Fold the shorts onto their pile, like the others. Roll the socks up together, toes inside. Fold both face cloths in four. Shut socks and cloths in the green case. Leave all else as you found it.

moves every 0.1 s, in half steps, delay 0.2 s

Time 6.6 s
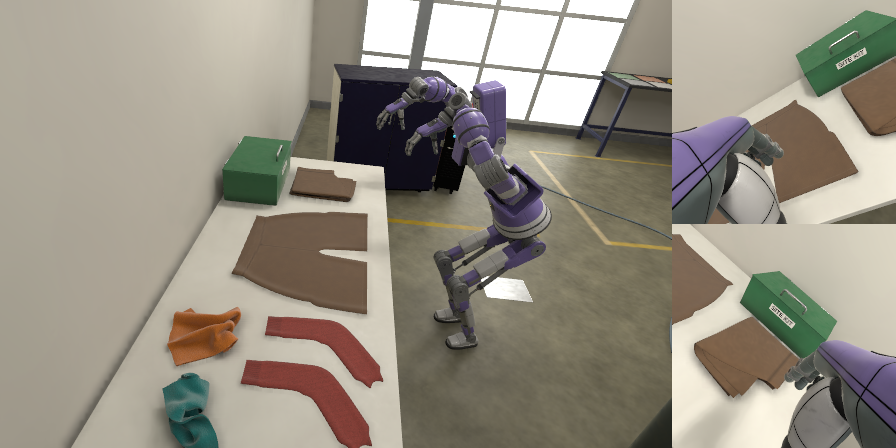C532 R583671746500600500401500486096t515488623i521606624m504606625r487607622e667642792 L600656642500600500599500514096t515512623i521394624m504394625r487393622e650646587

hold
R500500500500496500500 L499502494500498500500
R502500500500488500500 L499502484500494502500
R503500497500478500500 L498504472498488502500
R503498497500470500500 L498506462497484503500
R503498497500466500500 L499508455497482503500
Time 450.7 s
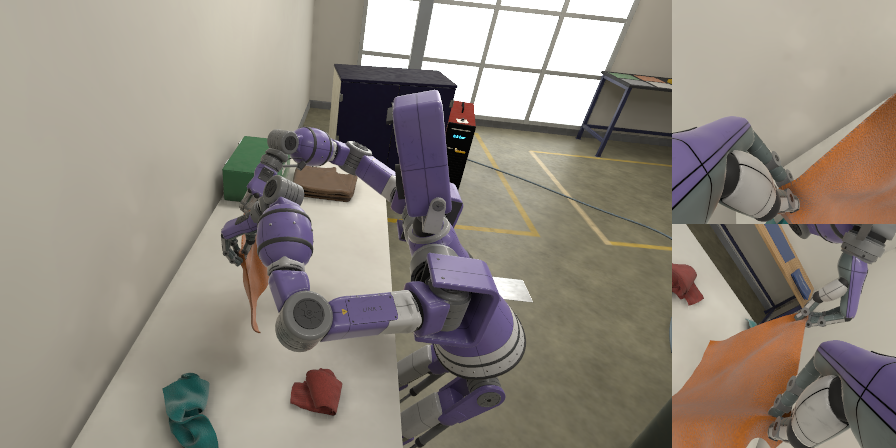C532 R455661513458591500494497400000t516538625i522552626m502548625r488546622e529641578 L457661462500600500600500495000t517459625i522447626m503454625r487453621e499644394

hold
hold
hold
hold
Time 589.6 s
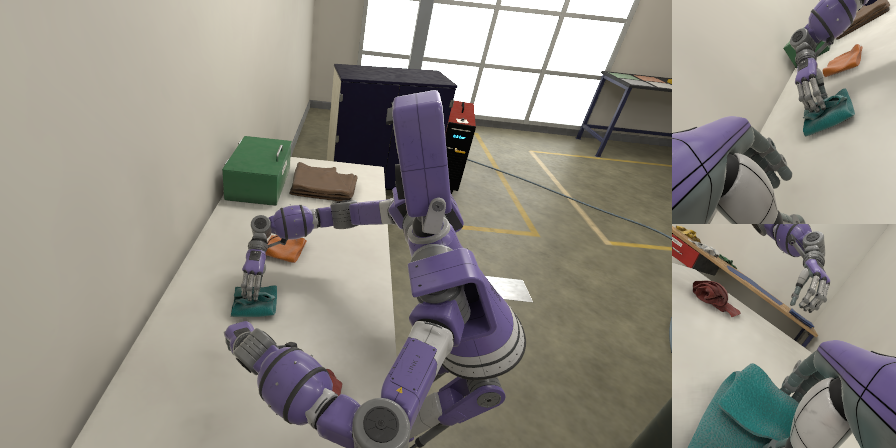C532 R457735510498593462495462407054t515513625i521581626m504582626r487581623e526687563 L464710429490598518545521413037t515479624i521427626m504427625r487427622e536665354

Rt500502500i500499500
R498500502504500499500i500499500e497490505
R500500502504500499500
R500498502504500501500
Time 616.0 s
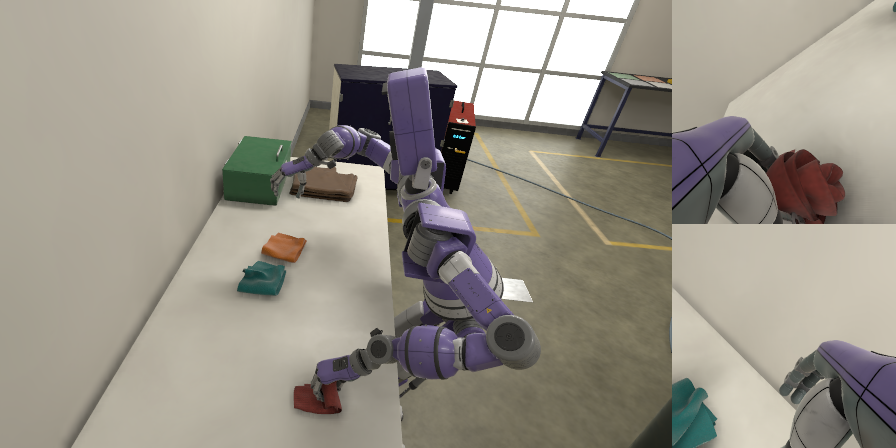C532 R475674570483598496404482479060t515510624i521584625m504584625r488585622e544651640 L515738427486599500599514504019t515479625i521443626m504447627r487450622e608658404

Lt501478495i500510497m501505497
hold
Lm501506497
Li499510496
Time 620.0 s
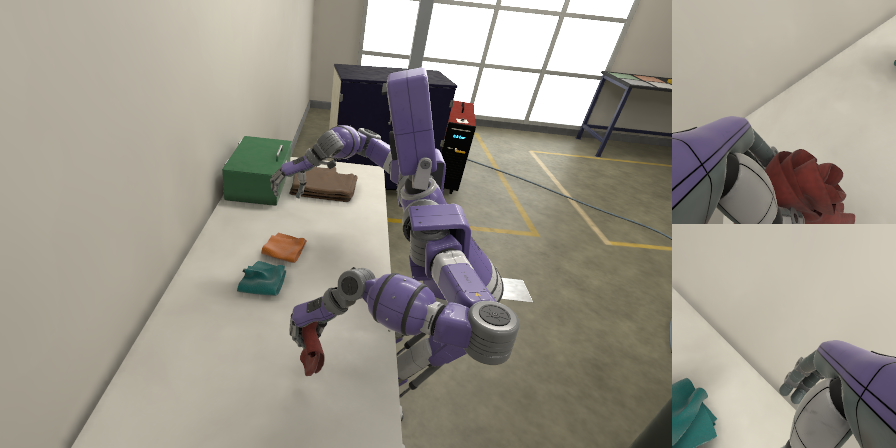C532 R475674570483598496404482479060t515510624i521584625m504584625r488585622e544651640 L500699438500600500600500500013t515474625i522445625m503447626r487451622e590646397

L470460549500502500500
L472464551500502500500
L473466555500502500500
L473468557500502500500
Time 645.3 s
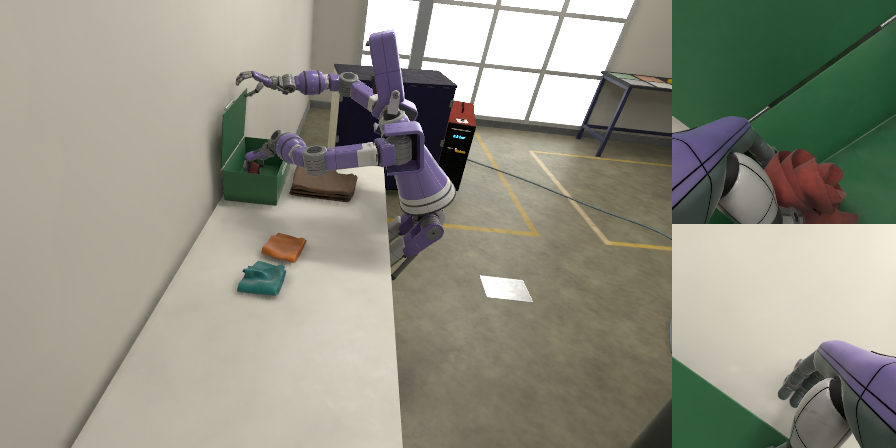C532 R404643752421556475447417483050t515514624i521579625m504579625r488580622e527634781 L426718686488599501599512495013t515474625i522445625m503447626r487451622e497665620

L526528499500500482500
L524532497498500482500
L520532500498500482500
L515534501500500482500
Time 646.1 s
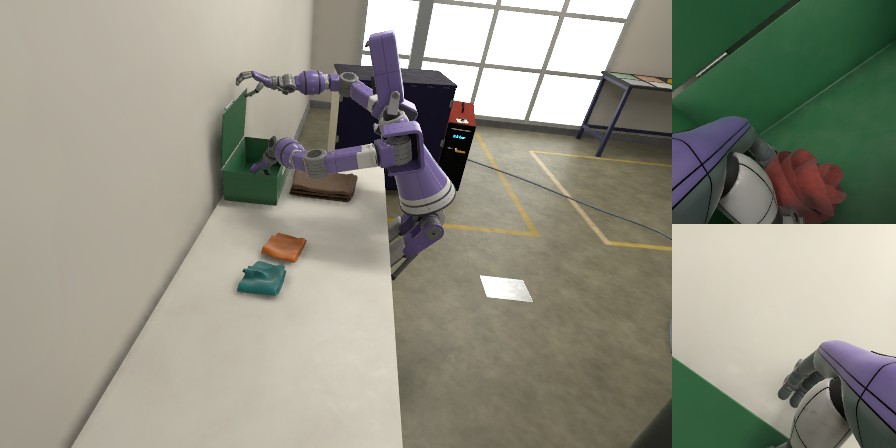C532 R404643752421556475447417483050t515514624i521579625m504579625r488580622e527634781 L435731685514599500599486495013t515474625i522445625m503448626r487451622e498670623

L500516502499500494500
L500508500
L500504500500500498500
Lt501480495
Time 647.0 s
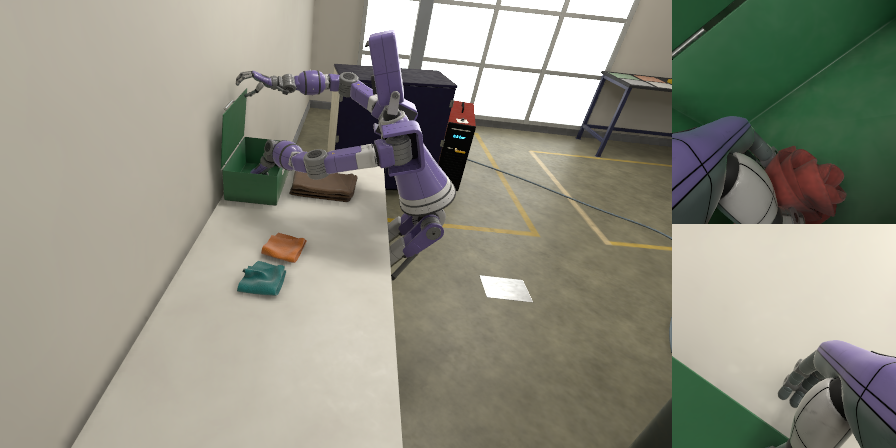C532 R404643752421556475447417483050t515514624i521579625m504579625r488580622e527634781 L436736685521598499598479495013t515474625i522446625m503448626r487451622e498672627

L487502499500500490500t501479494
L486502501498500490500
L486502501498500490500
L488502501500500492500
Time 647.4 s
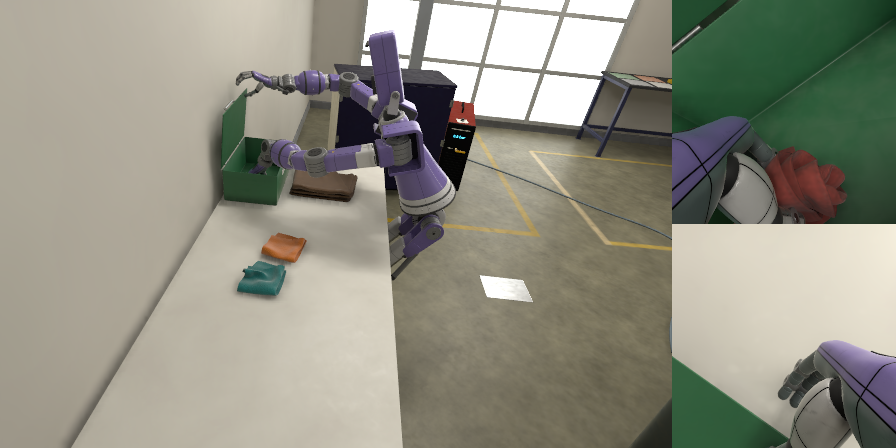C532 R404643752421556475447417483050t515514624i521579625m504579625r488580622e527634781 L434736685526597499596474495013t516475625i522446626m504448626r487451622e498671631

L490504500500500492500
L492502500499500494500
L496500501499500496500
L498500500
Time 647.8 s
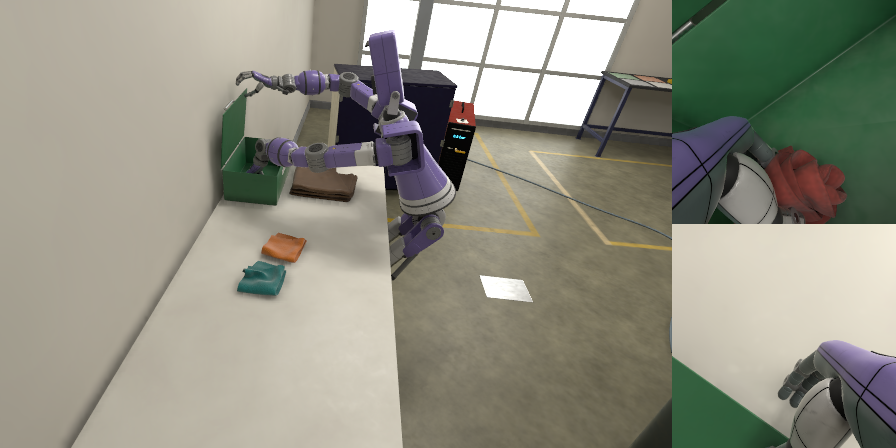C532 R404643752421556475447417483050t515514624i521579625m504579625r488580622e527634781 L432736685532595499595468495012t516475625i522446626m505449626r487451622e499670640

hold
hold
hold
hold
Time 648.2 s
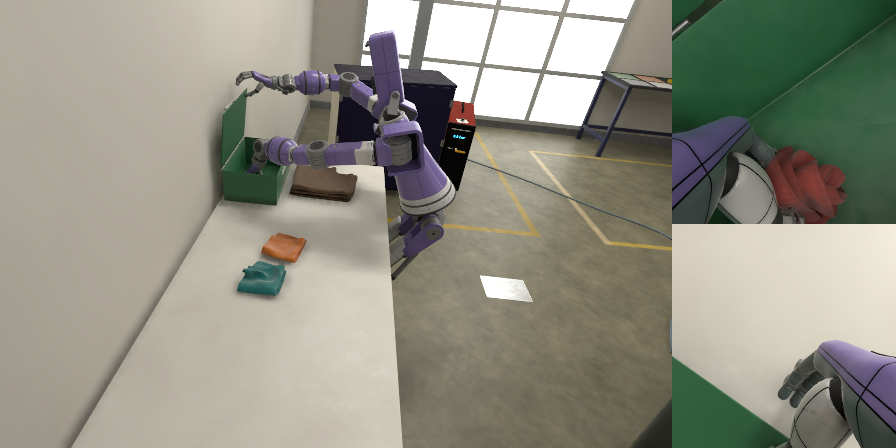C532 R404643752421556475447417483050t515514624i521579625m504579625r488580622e527634781 L431736685534594498594466495012t516475625i522446626m505449626r487451622e499669643

L500502500
Lt501479495m500507497r500501500
L500500500t500492499i499495501m499492501r499487504
L500498500t499518501i500468503m499465503r496462504
Lt500532499i499455500m500455500r497449500
L498498500500500502500t500538496i499461497m500459497r502464497
Lt500523496i499471493m501471495r504482496
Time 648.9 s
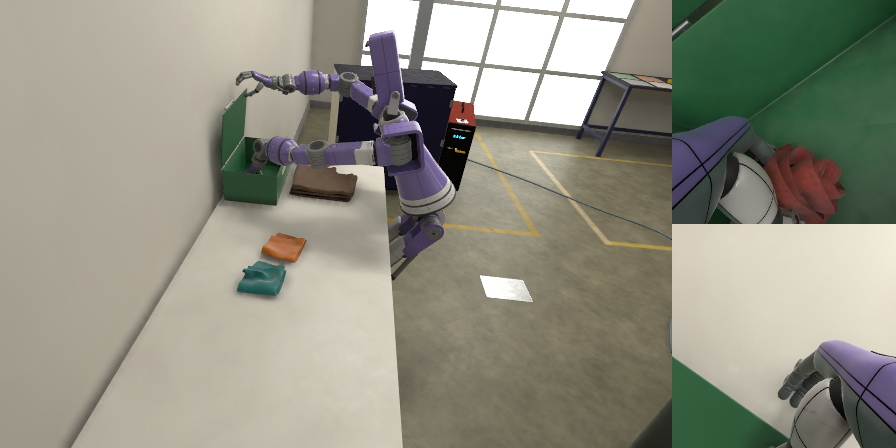C532 R404643752421556475447417483050t515514624i521579625m504579625r488580622e527634781 L431736685534594498594466495042t515483626i522426629m503426629r484425627e499669643

L500504498t500509498i500481493m501478495r504486495
L500506498500500500500i500488495m501483496r502493498
Lr500497499
L502504498500500500500i500502500
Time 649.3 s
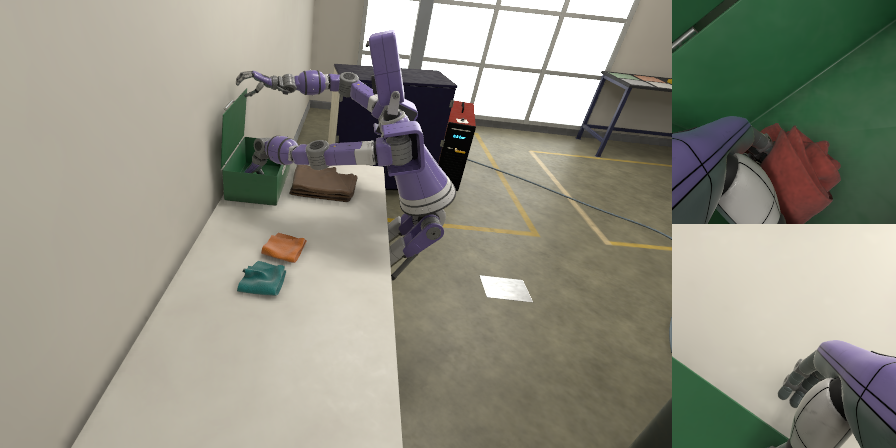C532 R404643752421556475447417483050t515514624i521579625m504579625r488580622e527634781 L431735686532595498595468495096t515513623i521391623m504393624r488393621e499669642

Li500506502
L500504498500500500500i500506502m499498500
L500502500t500499500m499500501
Lm499501501
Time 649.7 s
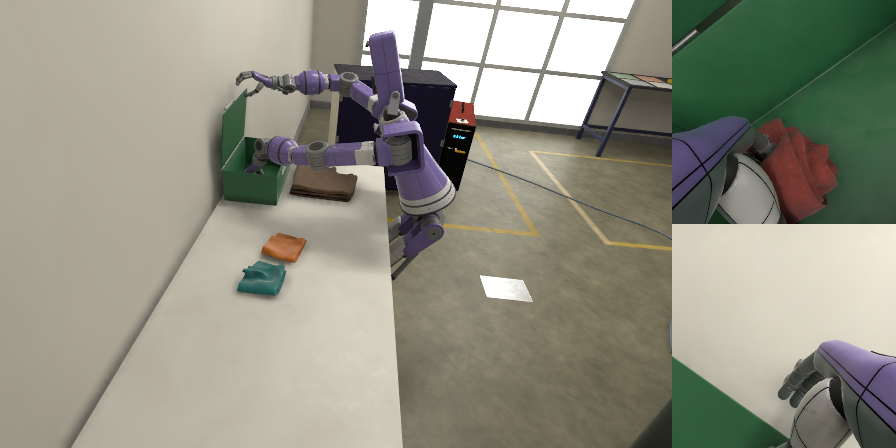C532 R404643752421556475447417483050t515514624i521579625m504579625r488580622e527634781 L430735685531595498595469495096t515513623i521395624m505387623r487393621e499669641

L500502498500498500500i501496499m499502502
L500502498m499503502
L502500498500500500500m500504502
Lm500504501
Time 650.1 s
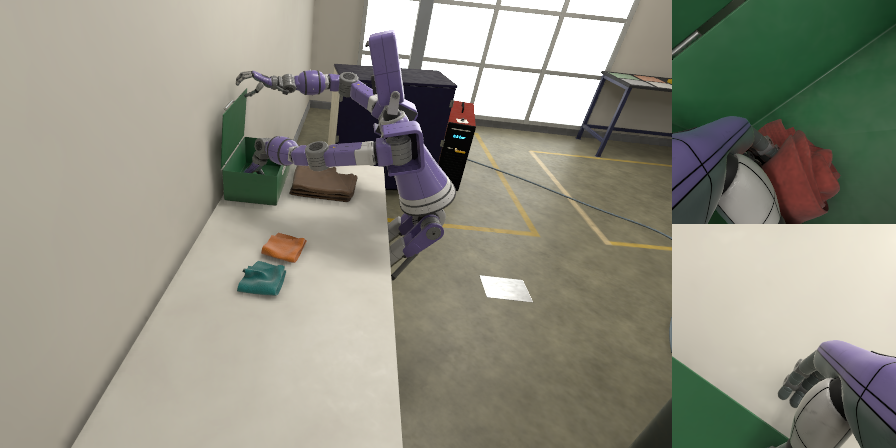C532 R404643752421556475447417483050t515514624i521579625m504579625r488580622e527634781 L430735686529596499595470496096t515512623i521397625m504388624r487393621e499669640

L500500500500500500500m500504501
L498500500500500502500
Lm500502500
L500500500m500502500
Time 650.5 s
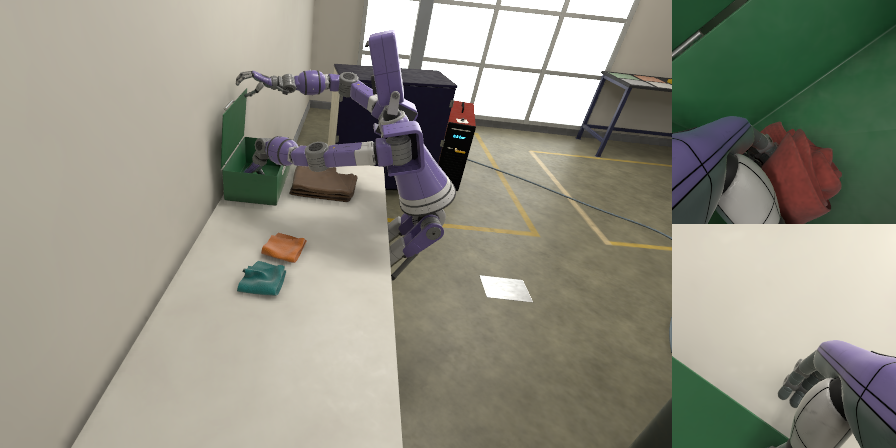C532 R404643752421556475447417483050t515514624i521579625m504579625r488580622e527634781 L430735685529596499596471496096t515512623i521395624m504393626r487393621e499670639

L500498500500500502500m500501500
hold
Rt501500500 L500498500
Lm500499500
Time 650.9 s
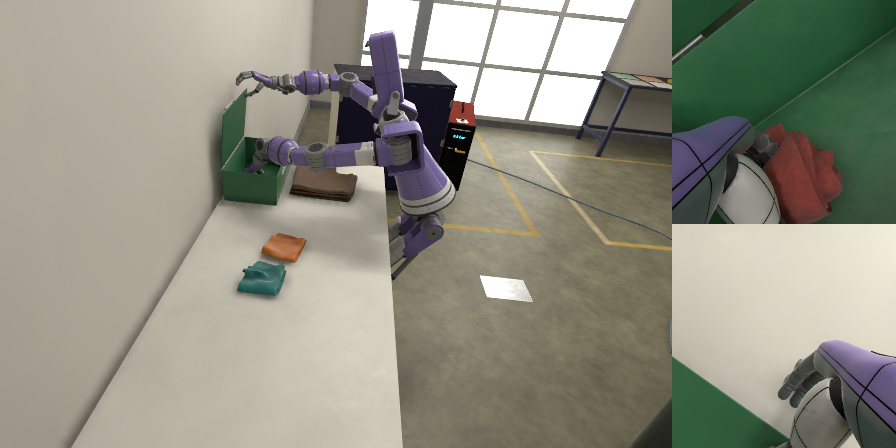C532 R404643752421556475447417483050t515514624i521579625m504579625r488580622e527634781 L430734685527596499596473495096t515512623i521395624m504395626r487393621e499670638

L498498500500500502500
hold
Rt499500500 L498498498500500502500
hold
L500498500500500502500
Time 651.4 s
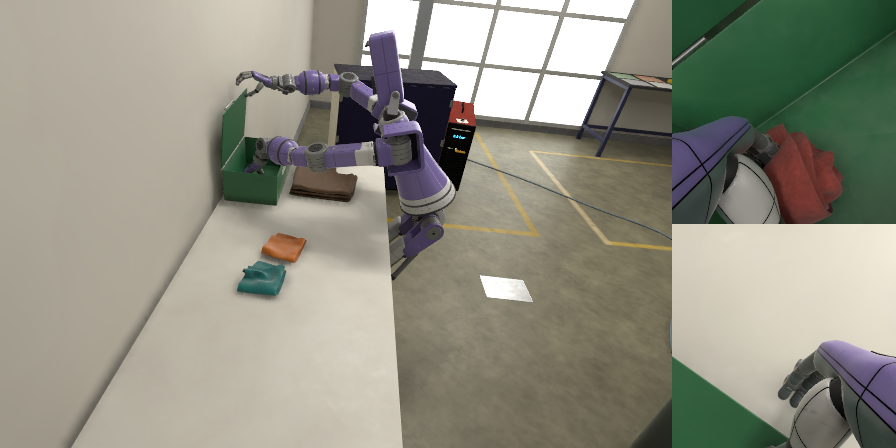C532 R404643752421556475447417483050t516514624i521579625m504579625r488580622e527634781 L430734685526596499596474495096t515512623i521395624m504394626r487393621e498670637

L500498500
L498498500498500502500
hold
L500498502500500502500
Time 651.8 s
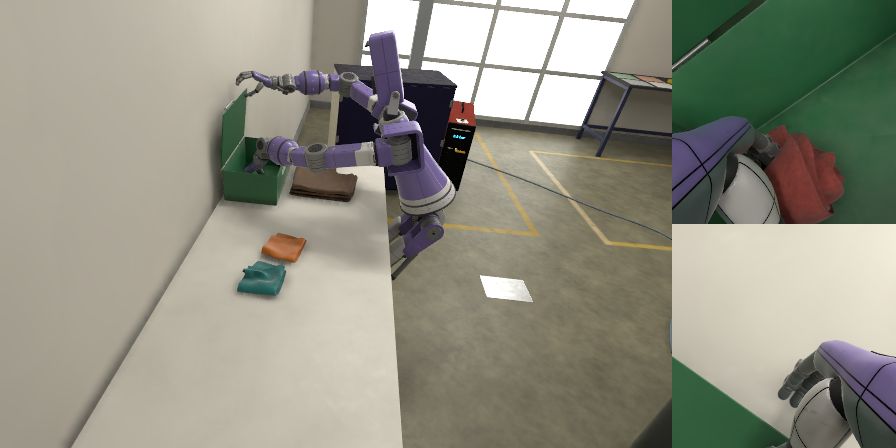C532 R404643752421556475447417483050t515514624i521579625m504579625r488580622e527634781 L429734685525597499597475495096t515512623i521395624m504394626r487393621e498670636

hold
hold
hold
hold
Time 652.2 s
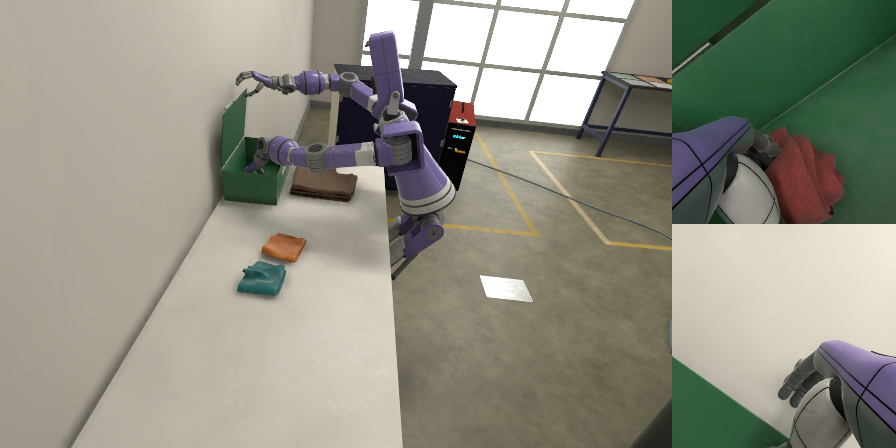C532 R404643752421556475447417483050t515514624i521579625m504579625r488580622e527634781 L429733686524597499597476495096t515512623i521395624m504394626r487393621e498670636

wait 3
L498484498501500504500e494486489
L496468499500500508500
L496448499501500512500
L500438500501500514500
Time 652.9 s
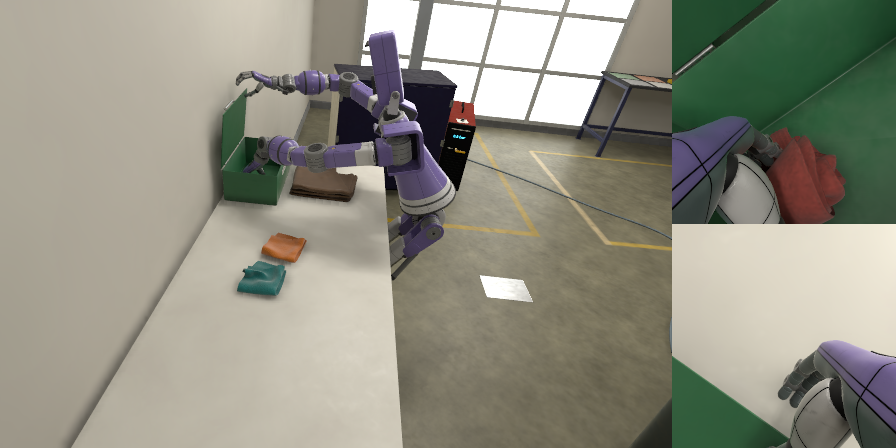C532 R404643752421556475447417483050t515514624i521579625m504579625r488580622e527634781 L429731685522597499597478495096t515512623i521395624m504394626r487393621e498669635

L500428498501500514500
L503432497501500512500
L505432495501500512500
L506434491501502512500
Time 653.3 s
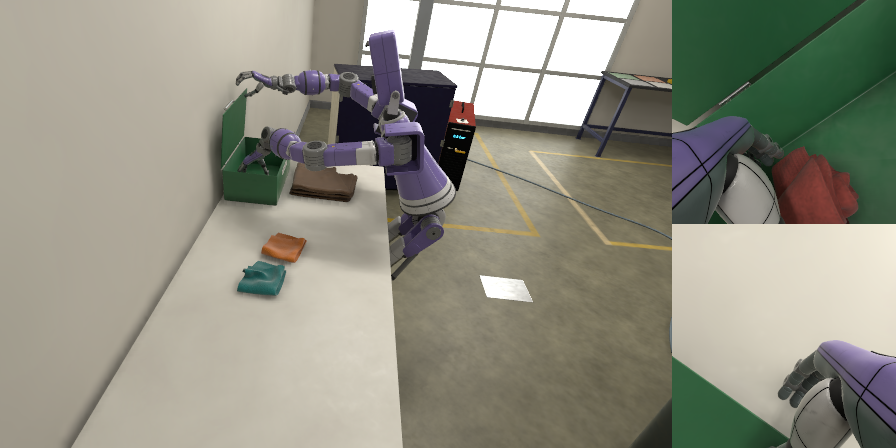C532 R404643752421556475447417483050t515514624i521579625m504579625r488580622e527634781 L428718685513599500599487495096t515512623i521395624m504394626r487393621e496664628

L507434486500504510500e498466464
L508434482500508508500e500464461
L511438475501514506500
L512442469501516504500
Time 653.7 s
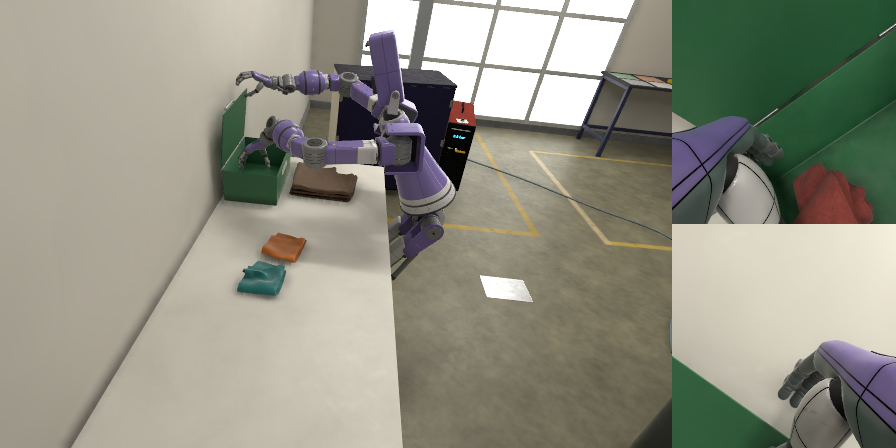C532 R404643752421556475447417483050t515514624i521579625m504579625r488580622e527634781 L429704683504600500600496494096t515512623i521394624m504394626r487393621e496658620

L511452467500516502500
L509460467500514502500
L509472474500510500500
L506480480500508500500
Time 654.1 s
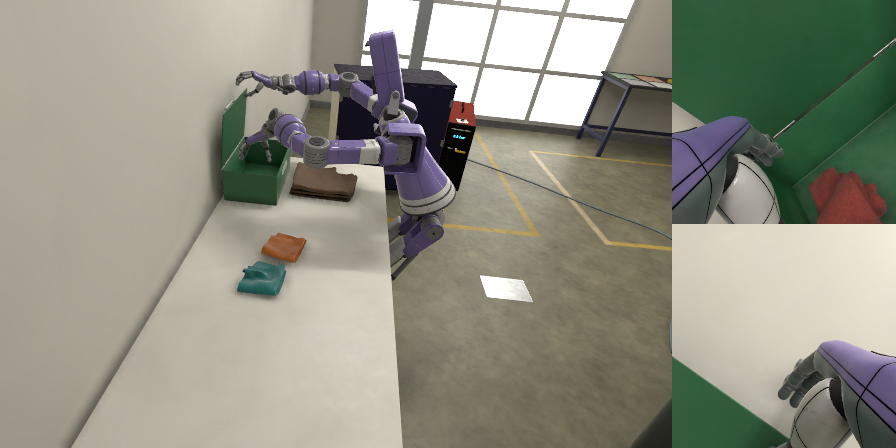C532 R404643752421556475447417483050t515514624i521579625m504579625r488580622e527634781 L432693677501600500598499483096t515512623i521394624m504394626r487393621e497652610

L504490489
hold
hold
hold
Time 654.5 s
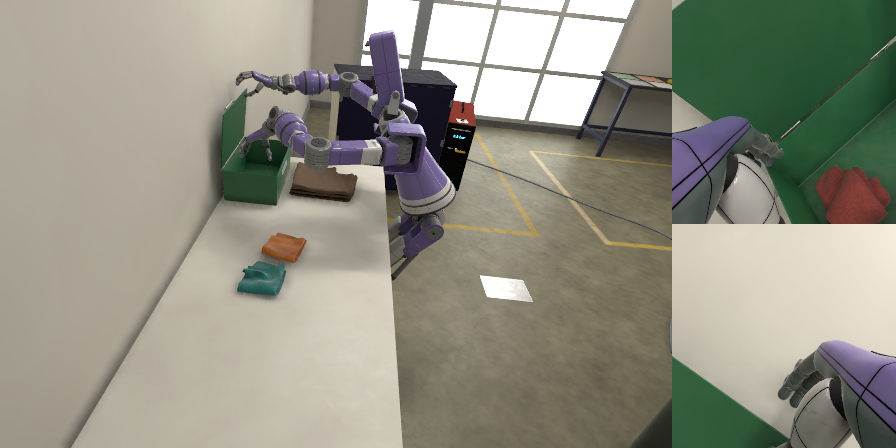C532 R404643752421556475447417483050t515514624i521579625m504579625r488580622e527634781 L433689673500600500598500478096t515512623i521394624m504394626r487393621e498651605

hold
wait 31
L509500484t500496501i500501500m500501499r500502500
L521500465t500487502i500507501m500507500r500508500
L535500442t500483502i500511501m500512500r500513500e523498436
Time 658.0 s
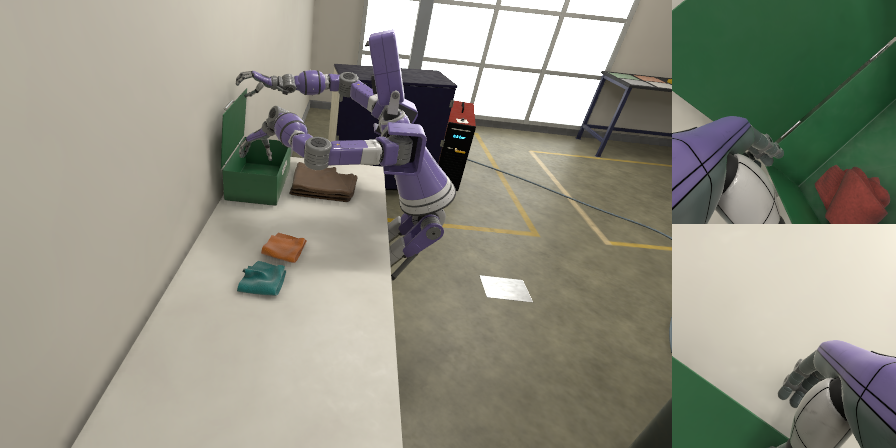C532 R404643752421556475447417483050t515514624i521579625m504579625r488580622e527634781 L433689673500600500598500478096t515512623i521395624m504394626r487393621e498651605

L542500430t500486500i500508499m500512500r500513500e531498424
L545500423500502498500t500489500i500505499m500512500r500513500e538500420
L545502423t500490500i500507499m500512500r500513500e541502426
L545498421i500511500m500512500r500506500
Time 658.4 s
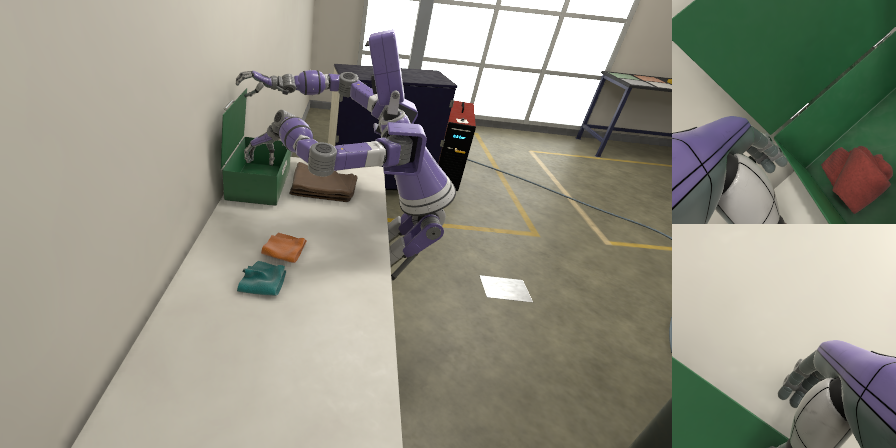C532 R404643752421556475447417483050t515514624i521579625m504579625r488580622e527634781 L440689661500600500598500478072t515494625i521408626m504407625r487408621e503651593

L547502423i500511500m500505500r500505500
L545500423499502496500i500505500m500504500r500503500
L545500423t500499500i500501500
L543502421t500489498i500505499m500505499
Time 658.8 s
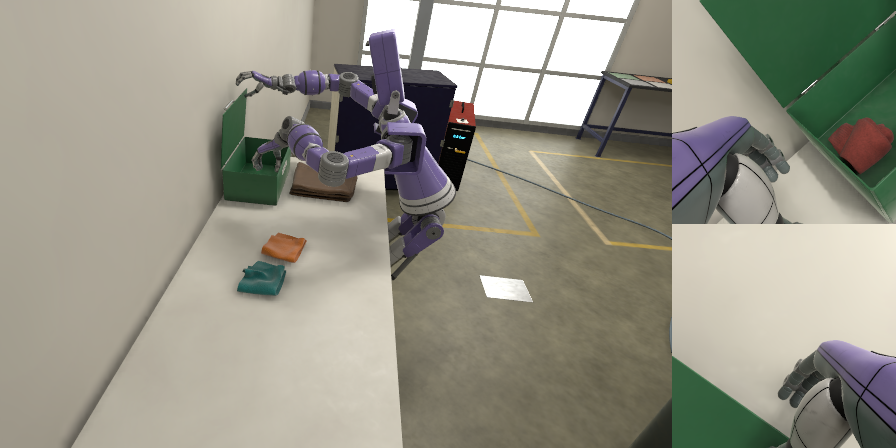C532 R404643752421556475447417483050t515514624i521579625m504579625r488580622e527634781 L450689645500600500597500477052t515486625i521419626m504419625r488418621e512652577

L545504421t500498500i500502500m500501500
L543508423t500503500i499500500
L541514426500500498500i500498500
L541520424499502496500m500499500
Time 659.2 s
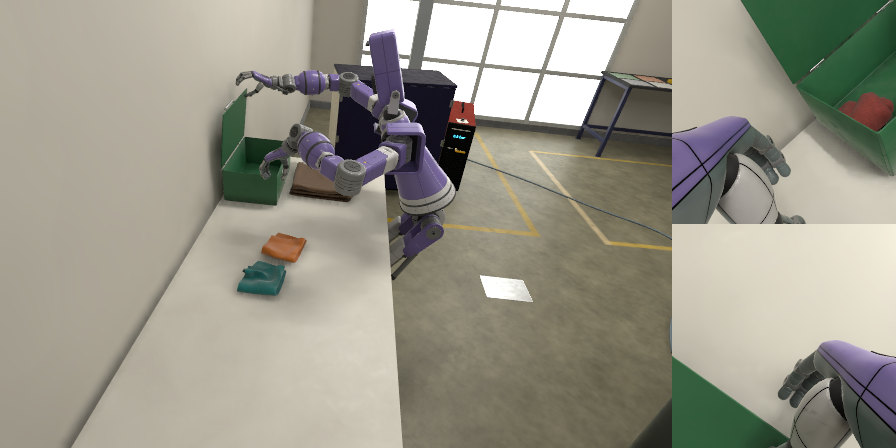C532 R404643752421556475447417483050t515514624i521579625m504579625r488580622e527634781 L459690628501600500597499476044t515481624i521422625m504422625r488420621e526652564

L540524426
L539530424
L540534426500500498500
L538536429
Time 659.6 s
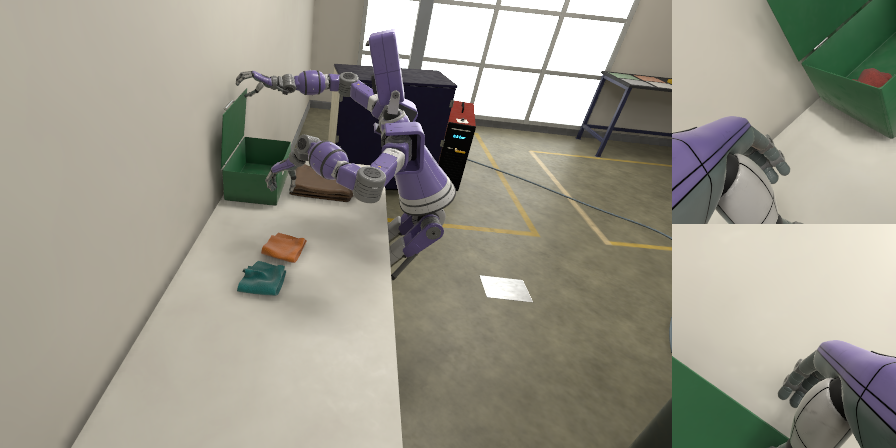C532 R404643752421556475447417483050t515514624i521579625m504579625r488580622e527634781 L469695611503600499597497475050t515486624i521421625m504421625r488420621e546652553

L538540429500500498500
L536544429
L536546429500500498500
L534548431
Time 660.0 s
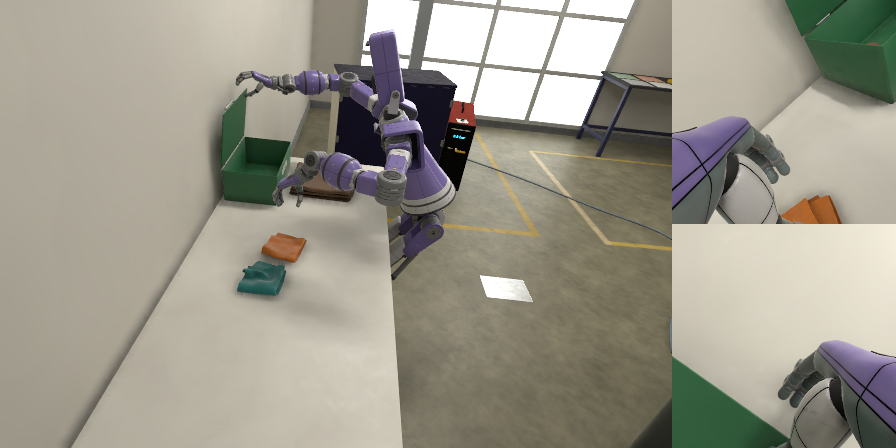C532 R404643752421556475447417483050t515514624i521579625m504579625r488580622e527634781 L476702598503600499597497475050t515486624i521421625m504421625r488420621e558651550

L533548434500500498500e552492495
L530546440e542496497
L526540448e533498499
L519528463
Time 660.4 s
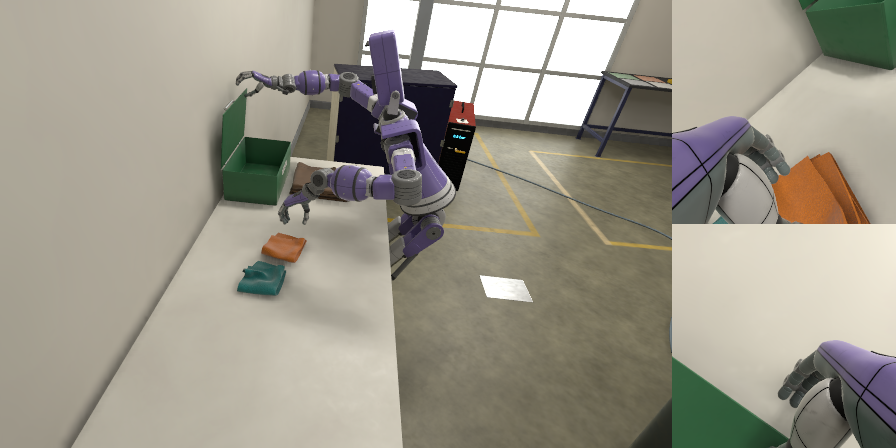C532 R404643752421556475447417483050t515514624i521579625m504579625r488580622e527635781 L484713582505600499597495475050t515486624i521421625m504421625r488420621e573648548

L513522473500502498500
L507512486
hold
hold
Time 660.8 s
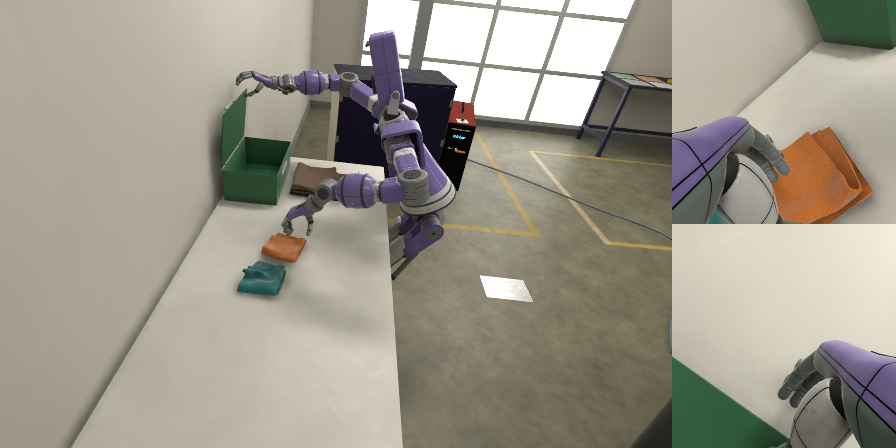C532 R404643752421556475447417483050t515514624i521579625m504579625r488580622e527634781 L487718577505600499596495474050t515486624i521421625m504421625r488420621e576648548

hold
L499508504500498500500
L499518506
L501528506500496502500
L501534506
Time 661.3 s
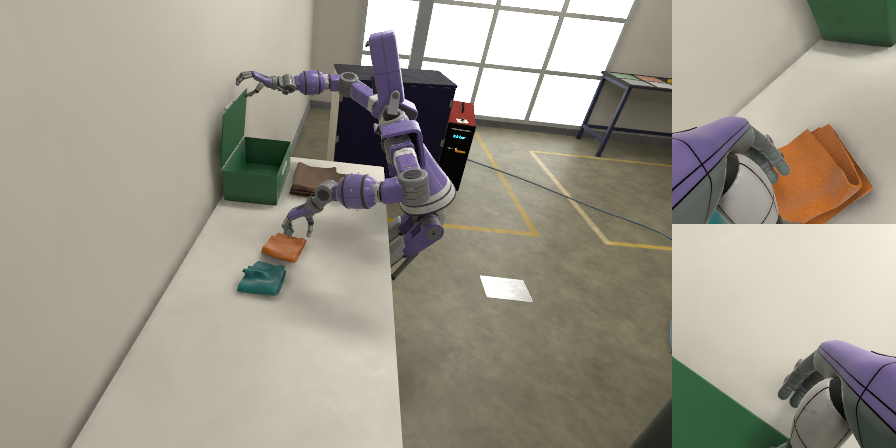C532 R404643752421556475447417483050t515514624i521579625m504579625r488580622e527634781 L487718576505600499597495475050t515486624i521421625m504421625r488420621e576648548

L502538508500496502500
L501538506500496502500
L501536504500496502500
L500536502500496500500
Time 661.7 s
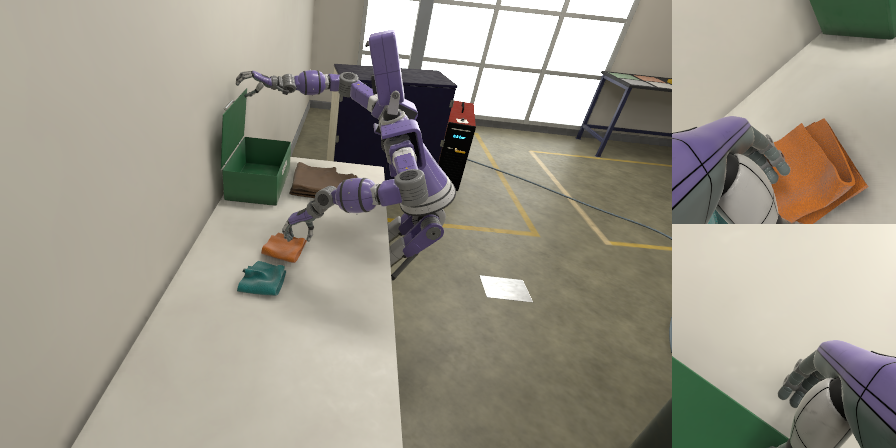C532 R404643752421556475447417483050t515514624i521579625m504579625r488580622e527634781 L487725578504600499597496477050t515486624i521421625m504421625r488420621e574649548

L500534500
L502530500
L500522500
L500516500
